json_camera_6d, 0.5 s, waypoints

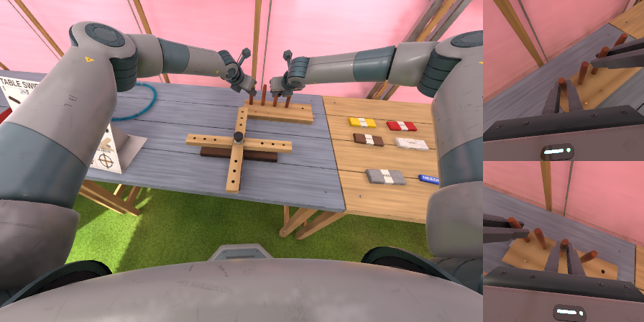R 168 -320 799, -8 -12 99, 99 -11 7, 16. L 50 -333 809, 41 -2 91, 79 51 -34, 17. Base. Camera 579, 0 -56 -83
{"right": {"position": [0.168, -0.320, 0.799], "rotation": [-0.099, -0.987, -0.128, 0.992, -0.108, 0.071], "gripper": 0.016}, "left": {"position": [0.050, -0.333, 0.809], "rotation": [0.457, -0.860, -0.227, 0.789, 0.510, -0.343], "gripper": 0.017}, "base": [0.000, 0.000, 0.000]}

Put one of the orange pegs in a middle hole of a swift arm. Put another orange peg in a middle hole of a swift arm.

{"right": {"position": [0.160, -0.342, 0.744], "rotation": [-0.168, -0.977, -0.135, 0.975, -0.185, 0.124], "gripper": 0.000}, "left": {"position": [0.044, -0.352, 0.757], "rotation": [0.457, -0.860, -0.227, 0.789, 0.510, -0.343], "gripper": 0.000}, "base": [0.000, 0.000, 0.000]}
